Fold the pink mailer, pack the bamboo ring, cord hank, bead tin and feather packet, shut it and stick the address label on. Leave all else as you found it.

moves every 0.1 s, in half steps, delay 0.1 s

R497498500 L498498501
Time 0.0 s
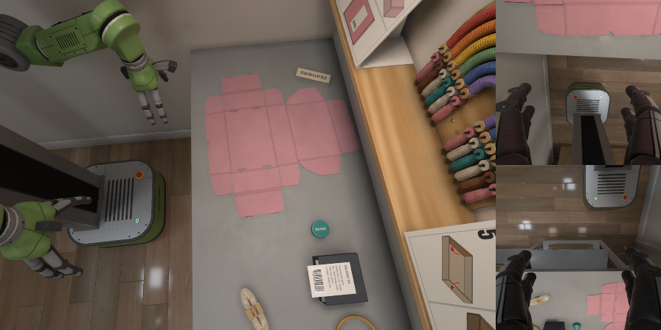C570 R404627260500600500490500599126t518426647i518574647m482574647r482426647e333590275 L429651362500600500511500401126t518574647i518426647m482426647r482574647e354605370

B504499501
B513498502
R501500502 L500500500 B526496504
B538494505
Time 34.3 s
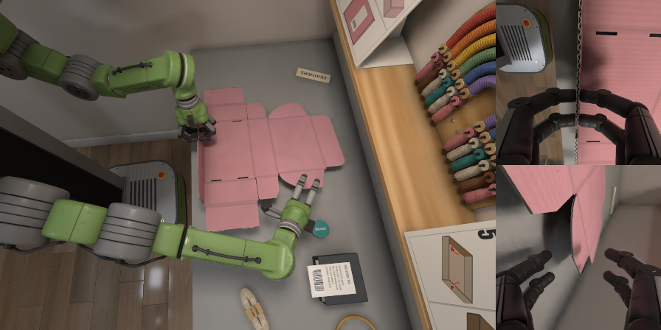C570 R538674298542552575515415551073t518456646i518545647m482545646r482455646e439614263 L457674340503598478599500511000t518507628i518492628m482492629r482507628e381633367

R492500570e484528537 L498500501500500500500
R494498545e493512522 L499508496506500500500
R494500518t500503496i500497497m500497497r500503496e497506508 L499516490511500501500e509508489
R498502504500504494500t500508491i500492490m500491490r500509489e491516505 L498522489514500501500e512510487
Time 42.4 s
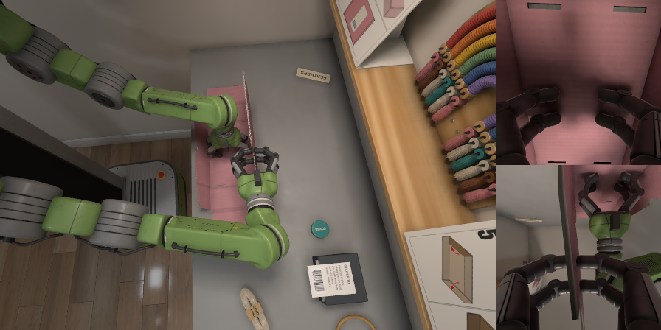C570 R500645314491532594400500491000t518489628i518505625m482507626r482491626e429627266 L479694337501600500599499510046t518531631i518469631m482470631r482531631e404631358

Lr500504502
R494502500500500497500t500508495
R489506499500500494500 Lr500504501
R484508500499500493500
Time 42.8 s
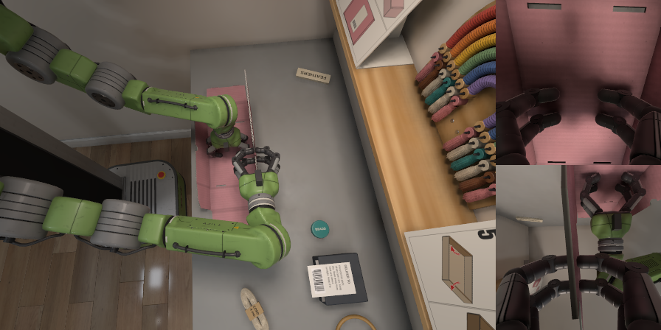C570 R500645314492532594400501491000t518490628i518505625m482507627r482491626e428628266 L479694337501600500599499510046t518531631i518469631m482469631r482531631e404631358

R484510500500500494500
R490510501 Lr500503501
Lm500495502
Lr500502501
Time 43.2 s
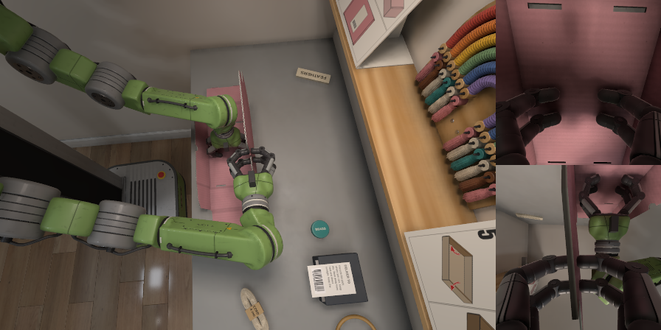C570 R497645314493532594401506491000t518490628i518505625m482507627r482491626e426630266 L479694337501600500599499510046t518531631i518469630m482470630r482532630e404631358

Lr500501502
L493518501t500497500i500502502m500500502r500499501
L491496505t500497499i500503500m500502500r500497500
L491470511t500494498i500508498m500508498r500492498
L492432518t500492497i500512495m500513495r500487495
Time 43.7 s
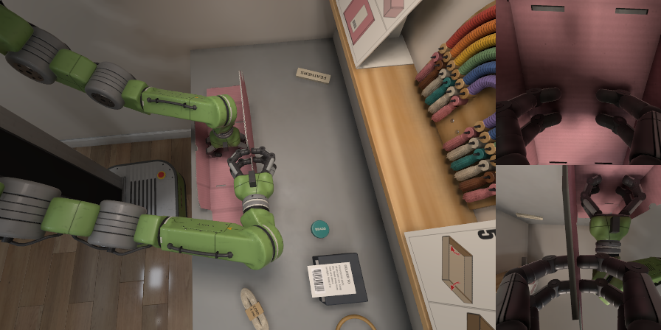C570 R498645314493532594401506491000t518490628i518505625m482507627r482491626e426630266 L478692338500600500599500510039t518527630i518472630m482472630r482529630e403631358

R493510501498500501500 L492410528i500510496m500511496r500489496
L489424554498500501500t500503502i500496502m500496502r500503502
L488450581497498503500e490494538
L487474601489496502500t500506502e488506550
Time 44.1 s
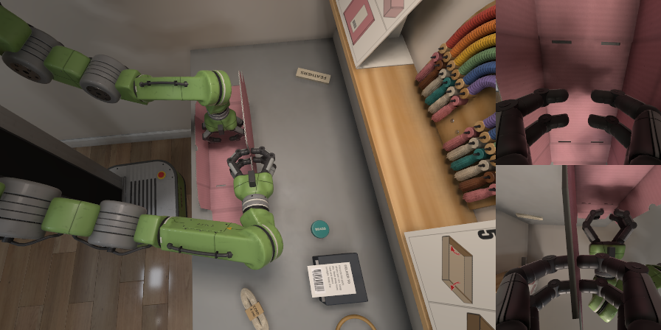C570 R497645314493533594401506491000t518490628i518505625m482507627r482491626e426631266 L476677348501600499599499511034t518526630i518476630m482476630r482525630e400628363

L487488608477494501500e485510560
L486494610472492501500
L486494610472490501500
L492490607472490501500
